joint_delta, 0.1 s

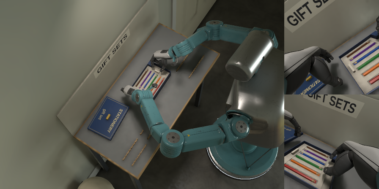R joints 76 16 -57 106 30 -93 83, 594 -2 82, 9 37 -92, 98 -18 2, 21, tips 15 21 124, 16 72 126, 7 43 74. L joints 126 43 -119 95 80 -41 54, 646 192 75, -2 -16 -99, -99 16 -1, 69, tips 15 -4 125, 24 -89 125, 7 -87 125. Torso joints 164. Base. Camera 194 831 1799, 22 -35 -91, -91 -40 -7

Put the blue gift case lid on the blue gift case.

R502500501501501497500501t500500500i500500500m500500500 L495501484429537507416483t500491500i500512500m500512500 T498 B500500500
